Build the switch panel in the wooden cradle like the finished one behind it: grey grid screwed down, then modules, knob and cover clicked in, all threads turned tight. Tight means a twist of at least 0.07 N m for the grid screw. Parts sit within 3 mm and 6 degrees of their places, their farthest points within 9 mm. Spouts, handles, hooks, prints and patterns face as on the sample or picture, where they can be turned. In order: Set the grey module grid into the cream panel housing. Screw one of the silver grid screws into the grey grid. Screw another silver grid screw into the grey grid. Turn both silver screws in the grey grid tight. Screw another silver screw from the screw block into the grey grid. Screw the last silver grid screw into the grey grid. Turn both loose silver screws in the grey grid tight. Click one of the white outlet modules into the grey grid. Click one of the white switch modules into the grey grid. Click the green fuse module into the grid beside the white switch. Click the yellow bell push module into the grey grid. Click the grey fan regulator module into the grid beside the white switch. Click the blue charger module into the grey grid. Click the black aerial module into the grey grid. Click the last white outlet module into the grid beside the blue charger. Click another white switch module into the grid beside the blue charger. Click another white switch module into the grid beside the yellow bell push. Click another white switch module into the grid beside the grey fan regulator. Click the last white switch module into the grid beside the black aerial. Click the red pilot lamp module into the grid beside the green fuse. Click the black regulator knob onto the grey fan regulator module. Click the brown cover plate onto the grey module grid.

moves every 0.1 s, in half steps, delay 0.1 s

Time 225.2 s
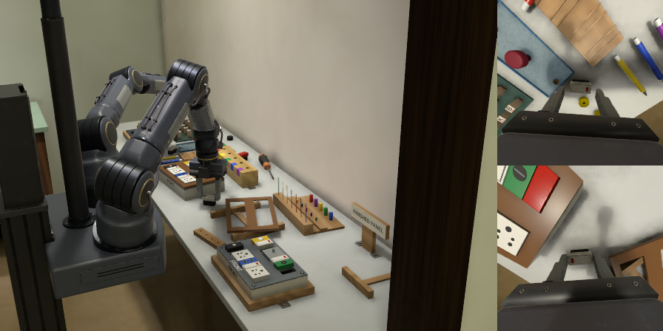C521 R460696693500600500596500472044e454585635 L414691819500600500457500410060e390611747

R499498498500500500490
R499498498500500500490
R499500496502500499490
hold
R499498496500500500500
hold
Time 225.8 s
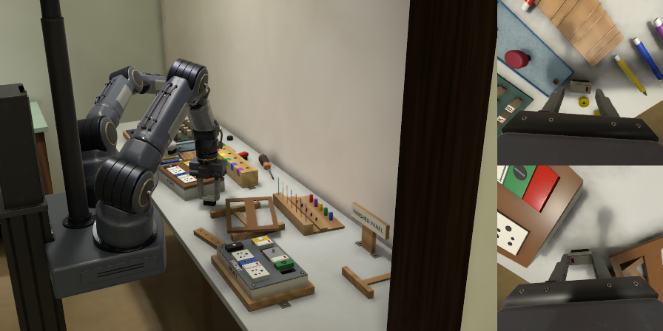C521 R460696693500600500596500472043e454585635 L414691819500600500457500410060e390611747

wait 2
R499486498
R499470498500504500500
R501442491500522500500
R508420480500544500500
R519410453500560500500
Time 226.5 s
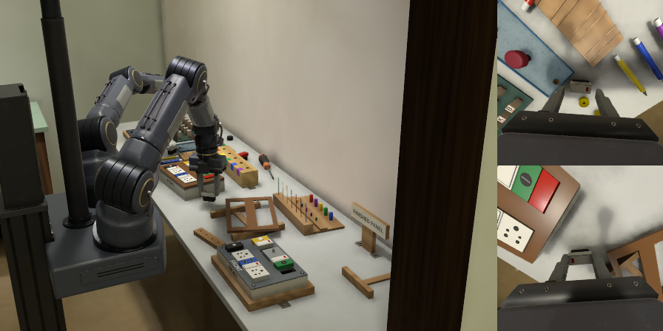C521 R460690693500600500594500466043e453581632 L414691819500600500457500410060e390611747

R530418425500568500500
R540444402500570500500
R545466392500570500500
R548482386498570501500
R549492384498572501500
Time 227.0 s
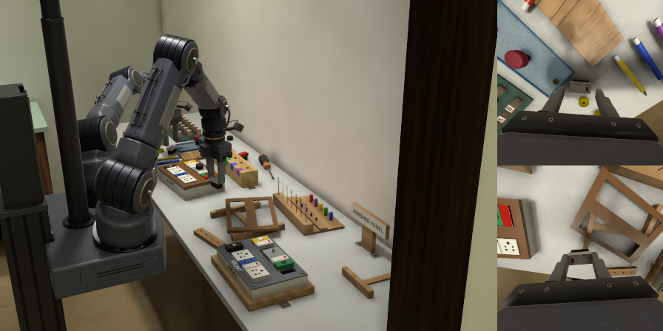C521 R468673673500600501558501419043e450564615 L414691819500600500457500410060e390611747

R549498384499570498500
R550500381499570498500
R549498384500570500500
R550498381500572500500
R549498384498570501500
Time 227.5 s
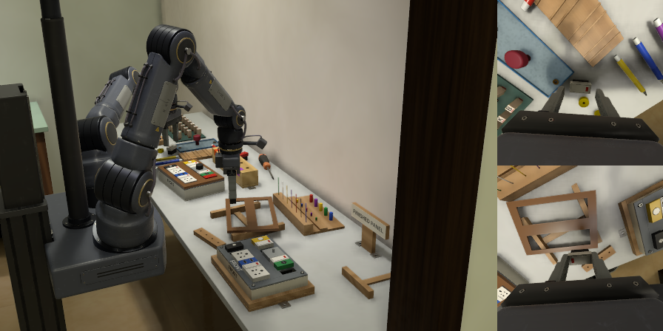C521 R482672643500600501496501400043e449557598 L414691819500600500457500410060e390611747

R548500382498570501500
R549500384500570500500
R547500385499570498500
R547502385499570498500
R545508392500568500500
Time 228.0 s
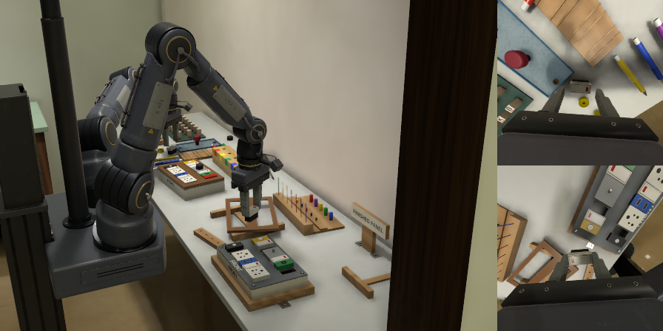C521 R495672613500600500437500422043e451554586 L414691819500600500457500410060e390612747

R538518411500556500500
R529528434498544501500
R515532465497526499500
R504526488499512498500
R497514499
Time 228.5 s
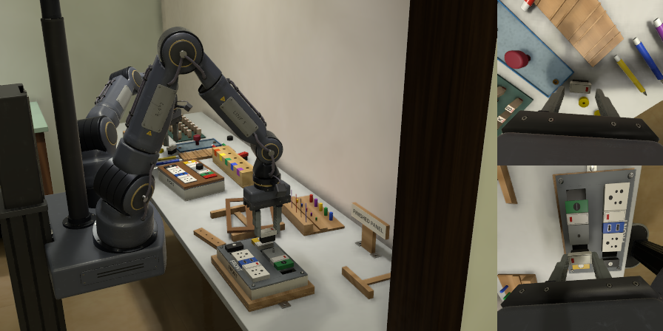C521 R504677593500600500409500459043e457557583 L414691819500600500457500410060e390612747

R497504499
hold
hold
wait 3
R501504497 L501506497
R501508497 L502516495
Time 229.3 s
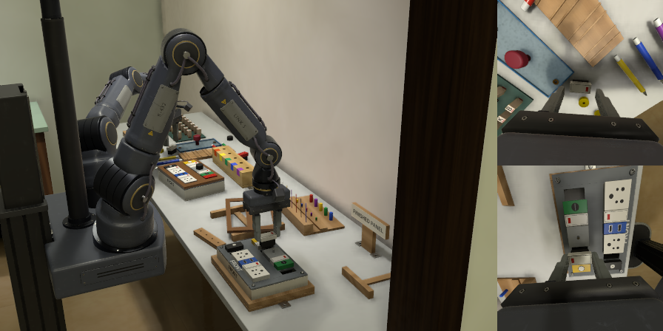C521 R504679593501600500408500460043e458557584 L414691819500600500457500410060e390612747

R501514497 L502520495
R499516498 L501516497
R499518498 L499510498
R499518498 L499506498
R499518496 L499502496
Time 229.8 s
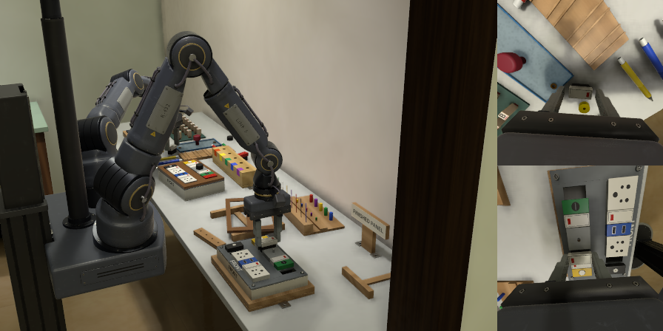C521 R504683593500600500408500460043e461559586 L415696818500600500457500410060e390614747

R499516498
hold
hold
hold
hold
R499508498 L499498498502502499460
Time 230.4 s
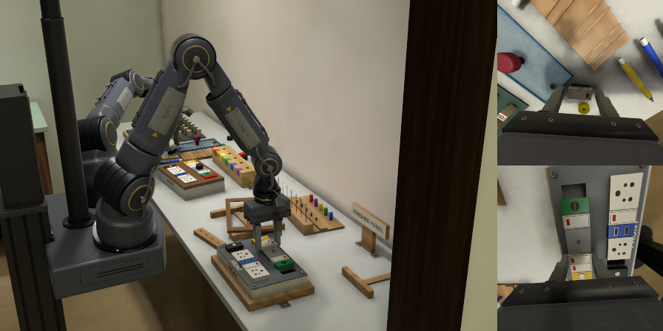C521 R504686593500600500408500460043e463560587 L414696818500600500457500410060e390614747

R499514498 L499498498502502499460
R499518498 L499498498500500500460
R499522498
R499524498 L501498497500500500460
R499524498 L501496497500500500490
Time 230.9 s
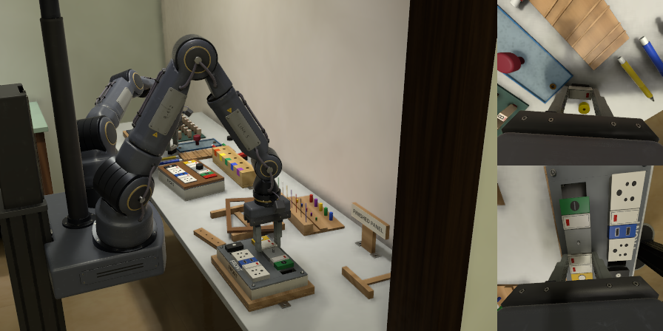C521 R504687593501600500408501460043e464561587 L414696818500600500456500410044e390614747

R499522498 L499496498500500500490
L499496498500500500490
hold
R499524498 L501496497
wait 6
L502498499
